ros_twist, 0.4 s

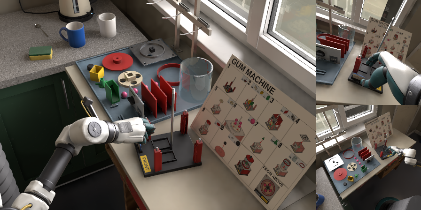R 484 -385 96, 42 19 -89, 84 -45 30, 53, tips 15 13 125, 24 81 125, 7 80 125, -10 40 66, -21 39 60. Base. Camera -43 -1049 969, 51 55 -66, 74 -68 0

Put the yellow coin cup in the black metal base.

twist: {linear: {x: 0.064, y: 0.070, z: 0.076}, angular: {x: 0.00, y: 0.13, z: -0.37}}
gripper: {position: 0.052}
thumb: {thumb_x: 0.000, thumb_y: 0.000, thumb_z: 0.000}
index: {index_x: 0.000, index_y: 0.000, index_z: 0.000}
middle: {middle_x: 0.000, middle_y: 0.000, middle_z: 0.000}
ring: {ring_x: 0.000, ring_y: 0.000, ring_z: 0.000}
little: {little_x: 0.000, little_y: 0.000, little_z: 0.000}
cmd_vel: {linear: {x: 0.000, y: 0.000}, angular: {z: 0.000}}
